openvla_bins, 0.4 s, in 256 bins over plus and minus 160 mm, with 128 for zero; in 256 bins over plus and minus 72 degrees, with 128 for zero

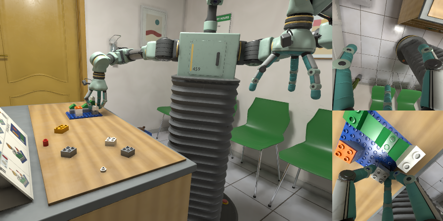R -367 -21 1041, -13 96 23, 74 -6 67, 20, tips 0 -37 146, 4 6 146, -8 5 144. L 322 -59 527, -5 97 24, -97 -10 21, 142, tips 0 82 147, 71 -41 147, -71 -41 147. Base. Camera 298, 6 -97 -23

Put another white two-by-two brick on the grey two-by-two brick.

128 130 129 128 128 128 9 128 128 128 128 128 128 128 128 128 128 128 128 128 128 128 255 128 128 128 128 128 128 128 128 128 128 128 128
